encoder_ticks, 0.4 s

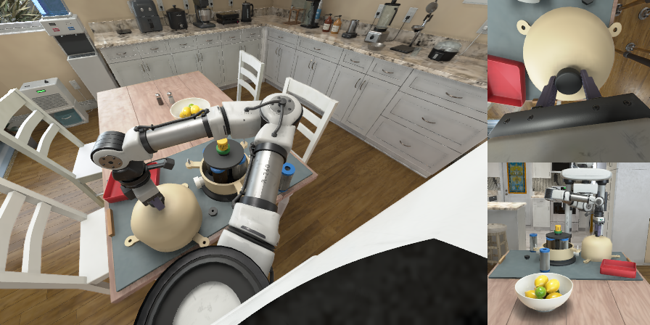R joints 51 105 -85 131 104 -84 -26, 585 99 186, 0 0 -100, -96 -28 0, 44. Torso joints 625. Base. Head -27 49. Camera 240 -35 654, 58 -30 -76, -45 -89 0
2630,3238,1076,3538,3229,1096,1748,44,625,0,0,2048,1741,2606

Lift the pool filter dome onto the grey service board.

2629,3237,1076,3537,3228,1095,1748,65,626,0,0,2048,1742,2605
